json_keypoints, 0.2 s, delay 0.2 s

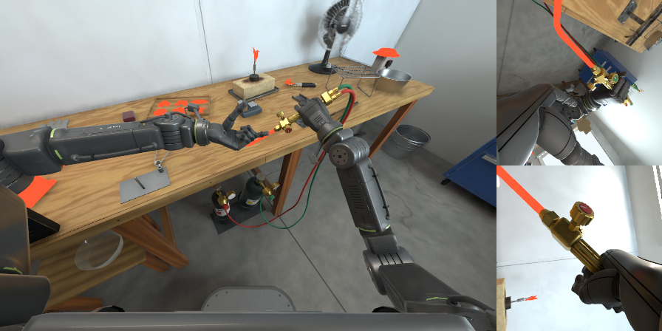R 608 -161 968, 97 7 -23, 12 70 71, 0, tips 20 54 91, 17 37 54, 4 34 54, -8 31 49, -18 30 46. L 475 -18 1011, 6 -83 55, -2 55 84, 61, tips 13 11 103, 13 -89 104, 5 -37 62, -8 -34 55, -18 -33 50. Base. Head 0 49. Camera 132 0 1239, 66 0 -75, 0 -100 0
{"right": {"points": [491.8, -169.6, 995.7, 607.1, -168.1, 961.1, 609.5, -154.2, 975.2], "thumb": [19.8, 54.3, 91.0], "index": [17.1, 36.7, 54.0], "middle": [4.2, 34.1, 54.0], "ring": [-8.5, 31.1, 49.4], "little": [-17.6, 29.7, 46.5]}, "left": {"points": [467.6, 81.9, 945.0, 474.4, 4.2, 1044.7, 476.1, -40.4, 976.9], "thumb": [12.6, 10.8, 102.9], "index": [13.0, -89.1, 103.7], "middle": [5.4, -36.8, 62.3], "ring": [-8.2, -33.9, 55.4], "little": [-18.1, -33.0, 50.2]}, "base": [0.0, 0.0, 0.000], "head": [0.001, 0.849]}

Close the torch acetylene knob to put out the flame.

{"right": {"points": [491.6, -169.6, 997.3, 606.7, -168.1, 961.9, 609.1, -154.2, 976.0], "thumb": [20.5, 64.3, 83.4], "index": [17.2, 37.8, 51.6], "middle": [3.9, 34.8, 53.5], "ring": [-9.1, 34.8, 47.6], "little": [-17.2, 31.5, 43.6]}, "left": {"points": [467.4, 82.0, 945.1, 474.2, 4.2, 1044.8, 475.9, -40.3, 977.0], "thumb": [12.5, 10.9, 102.8], "index": [12.7, -89.2, 103.3], "middle": [5.4, -36.8, 62.2], "ring": [-7.9, -33.8, 55.9], "little": [-17.8, -33.0, 50.6]}}
